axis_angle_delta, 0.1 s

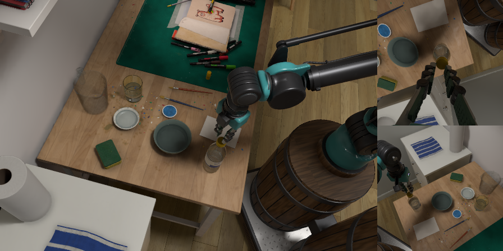R 311 500 994, 0 0 -100, -92 -40 0, 21. Camera -72 840 1873, 44 -24 -87, -31 -95 11

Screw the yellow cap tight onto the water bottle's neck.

position: 0.0 0.0 3.1; rotation: 0.61 -0.53 -0.58 0.1; gripper: 5.0
